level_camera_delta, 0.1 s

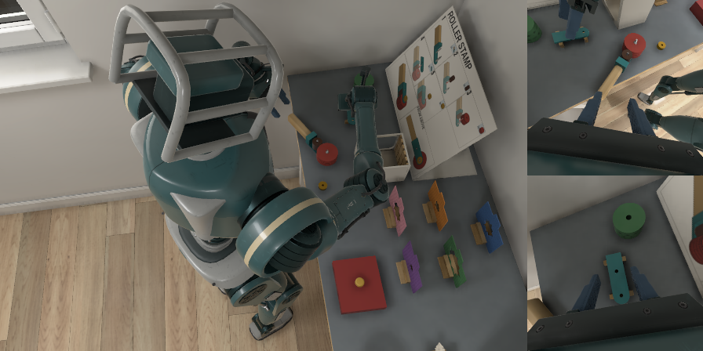R 200 1220 845, 0 87 49, 100 0 -1, 54. L -26 1173 814, 49 81 -31, -54 0 -84, 46. Base. Camera 1270, -6 89 44, 100 7 0

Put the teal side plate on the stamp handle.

R502518505500500500500 L500500500 B500500500
